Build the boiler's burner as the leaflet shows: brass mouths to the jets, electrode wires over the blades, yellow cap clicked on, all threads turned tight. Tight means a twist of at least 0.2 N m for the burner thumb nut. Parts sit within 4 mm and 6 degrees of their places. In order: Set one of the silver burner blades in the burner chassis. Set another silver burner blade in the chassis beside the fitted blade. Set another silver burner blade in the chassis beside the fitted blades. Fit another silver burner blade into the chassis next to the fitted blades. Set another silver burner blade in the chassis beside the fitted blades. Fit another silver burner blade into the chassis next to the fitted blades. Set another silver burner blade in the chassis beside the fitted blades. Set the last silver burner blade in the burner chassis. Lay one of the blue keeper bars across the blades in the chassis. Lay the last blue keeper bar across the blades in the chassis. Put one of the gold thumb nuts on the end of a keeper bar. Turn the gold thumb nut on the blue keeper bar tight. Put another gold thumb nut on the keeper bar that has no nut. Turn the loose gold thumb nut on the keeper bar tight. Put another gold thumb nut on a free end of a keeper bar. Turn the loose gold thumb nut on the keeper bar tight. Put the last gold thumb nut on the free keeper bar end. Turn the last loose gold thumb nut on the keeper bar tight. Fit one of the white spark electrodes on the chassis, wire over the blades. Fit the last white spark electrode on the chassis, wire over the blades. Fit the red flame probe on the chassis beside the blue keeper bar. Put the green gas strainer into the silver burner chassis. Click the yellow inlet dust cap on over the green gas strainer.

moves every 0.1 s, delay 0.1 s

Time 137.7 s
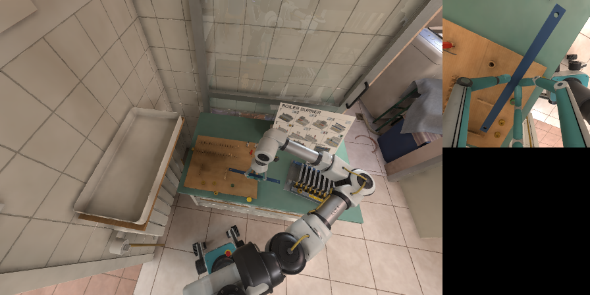C560 R547716328500600500475500403012t500482699i505508696m494508696e628655294

R575498483500504499500
R574498484500504499500
R574498484500504499500e519493420
R575498484500505499500e512495425
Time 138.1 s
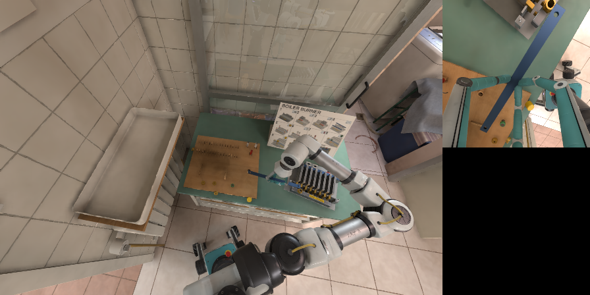C560 R573716323500600500471500404012t500482699i505508696m494508696e641652266

R575498483500504499500e507497429
R575499483500504499500e502497436
R575499484500503500500e499499442
R573502484500504500500e497500450
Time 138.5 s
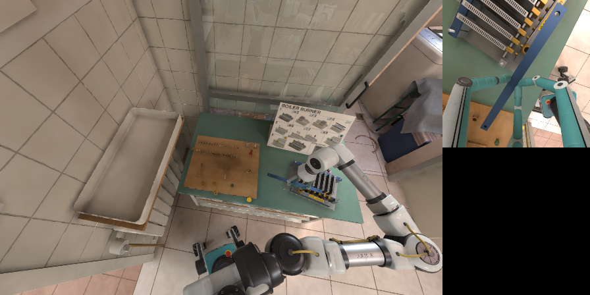C560 R599716318500600500466500406012t500482699i505508696m494508696e644650241

R567512485e496501460
R556523487500503499500e496502472
R537530491500503499500e498503482
R519529495e499504492
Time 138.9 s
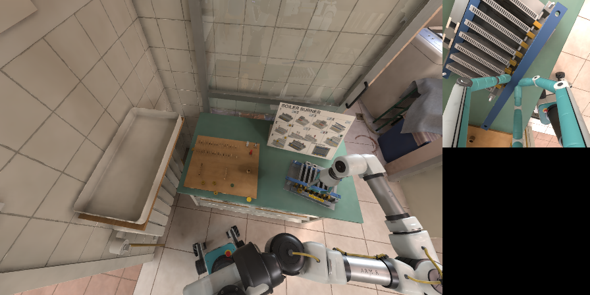C560 R623720314499600500462500407012t500482699i505508696m494508696e642651226

R506520497
R500509498500501499500
hold
hold
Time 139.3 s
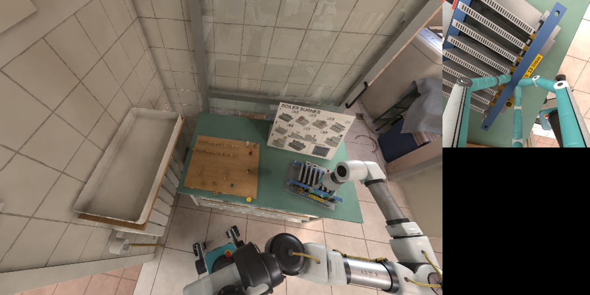C560 R628729312500600500460500408012t500482699i505508696m494508696e642652224

Ri492487495m507488496
hold
hold
hold
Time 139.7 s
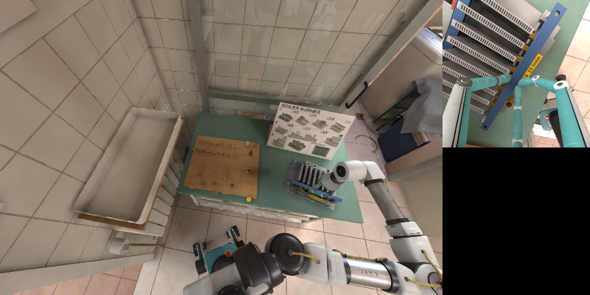C560 R628729313500600500460500408012t500482699i505507696m494507696e642652224

R499498500
hold
hold
hold
hold
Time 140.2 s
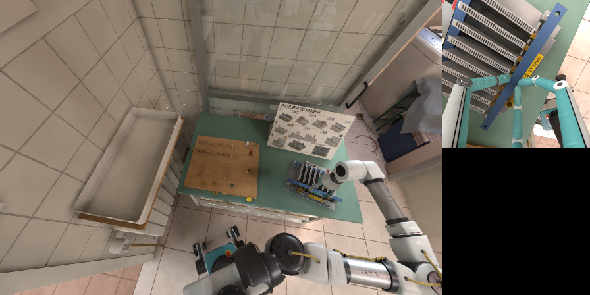C560 R628729313500600500460500408012t500482699i505507696m494507696e642652224

R500498500504500500500
R501498502507501499500
R502498501i493487495
hold
R500499500
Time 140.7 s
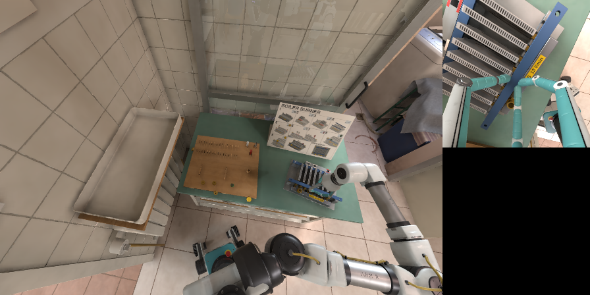C560 R628729314501600505459505409012t500482699i505507696m494507696e642652222

R499501500501500500500
R499503499
R499505499
R499504499
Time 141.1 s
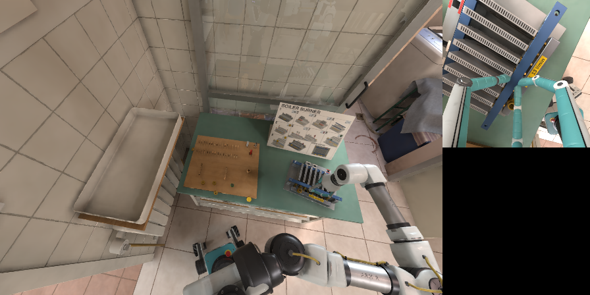C560 R628730314501600506459506409011t500482699i505507696m494507696e641652221

hold
hold
hold
R499501499
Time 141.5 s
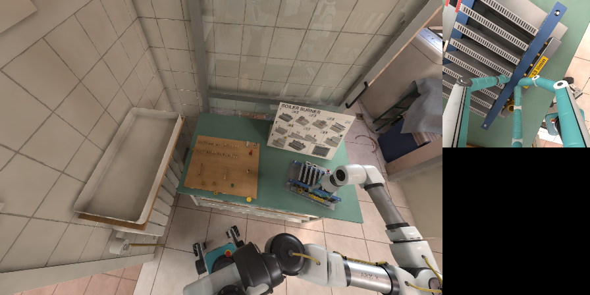C560 R628731314501600506459506409011t500482699i505507696m494507696e641652221

R499505499
R499507499
R500507499
R500504499e500505503
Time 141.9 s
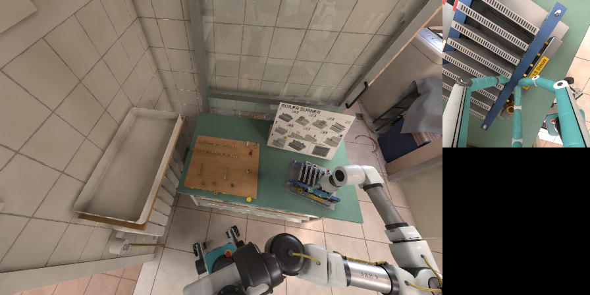C560 R628733314501600506459506409011t500482699i505507696m494507696e641653221

R499502499
hold
Rt500518494i494487496m506488496
hold
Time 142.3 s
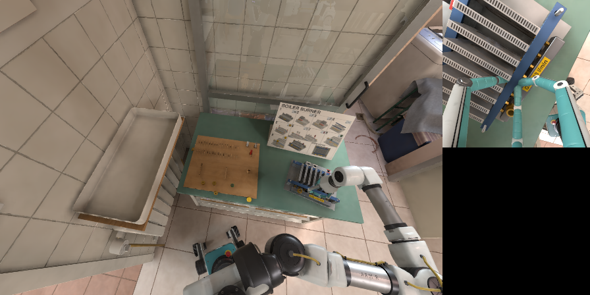C560 R629734314501600506459506409011t500482699i505507696m494507696e642653221

Rt500514496i495491497m505491497
Rt500505499i498497499m502497499
Rt500499500i501500500m499500500
Rt500499500i501501500m499501500
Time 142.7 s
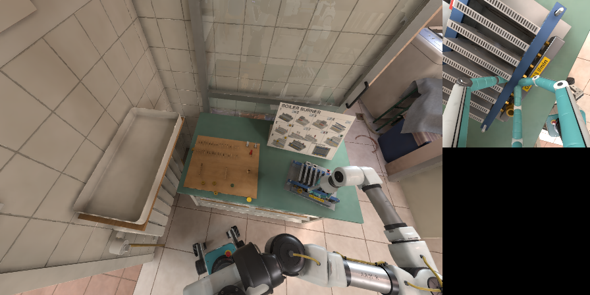C560 R629734314501600507459506409013t500481699i506507697m494507697e642653221

Rt500499500i502501500m498501500
Rt500499500i502501500m498501500
Rt500495500i508503501m492503501
Rt500494500i511503502m490503502
Rt500496500i511503502m490503502
Rt500501500
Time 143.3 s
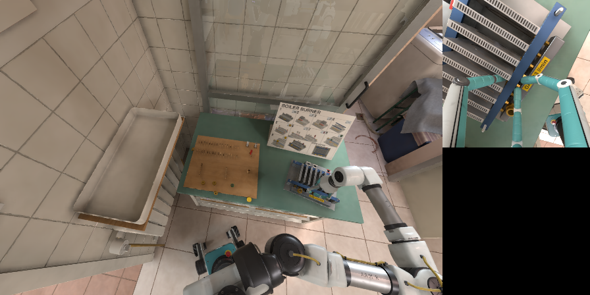C560 R629734314501600507459506409028t500475700i514511698m486511698e642653221

R500497499t500502500i504501501m496501501
R500488499
R498476499
R491460500e501495502
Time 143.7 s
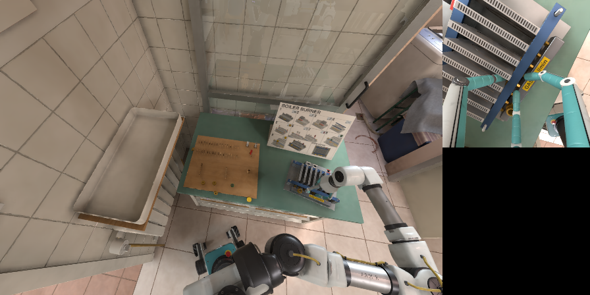C560 R629733314501600507459506409036t500475700i521512699m479512699e642653221

R481451501e502495507
R461456504499499500500e504496517
R443470505e505497528
R428484507499498500500e505498539
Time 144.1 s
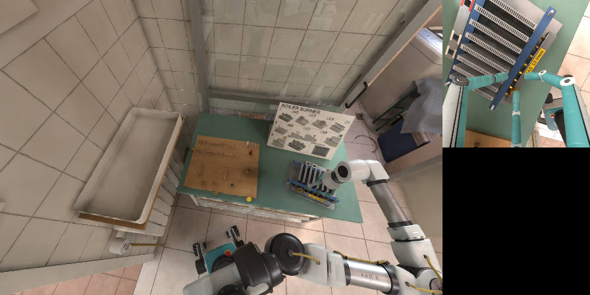C560 R623720315501600507459507409036t500475700i521512699m479512699e642652223

R423493508e505498545
R422497507499498500500e504500554
R422499507e501502562
R422499508498498501500e497504570
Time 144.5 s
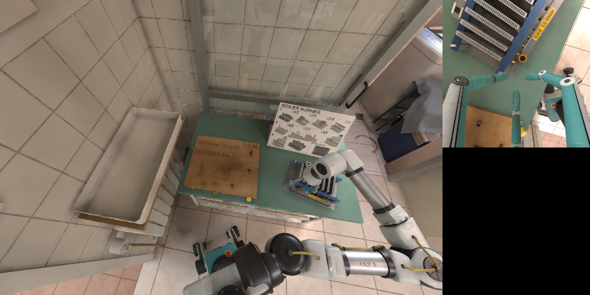C560 R598716317501600506461506408036t500475700i521512699m479512699e644651238

R422499507
R422499507498498501500
R422498507
R422498507499498501500
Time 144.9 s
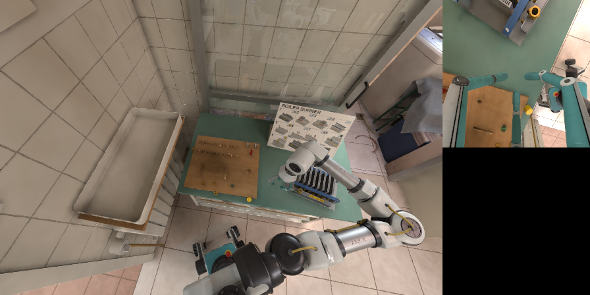C560 R572716320501600504463504407036t500475700i521512699m479512699e641652264

R422499507499498501500
R422499507e451508581
R422499507499498500500e445507577
R421498507499498500500e439503571
